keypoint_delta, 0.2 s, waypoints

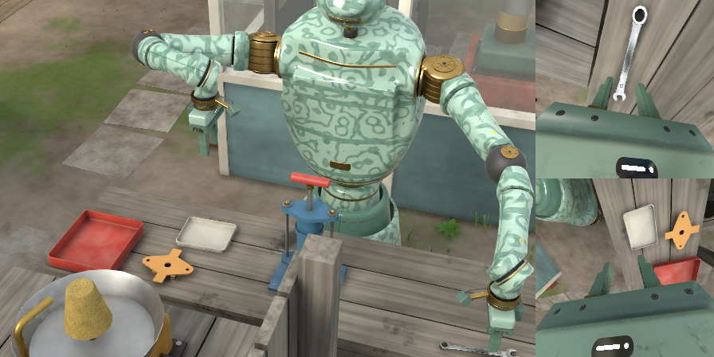R -167 1058 1549, 0 100 1, -33 1 -94, 44. L 475 1267 1085, 0 100 1, 17 -1 98, 40. Base. Camera 1316, -1 60 80, 100 2 0

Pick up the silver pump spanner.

R500500500 L500500500500501500500500500 B500500500
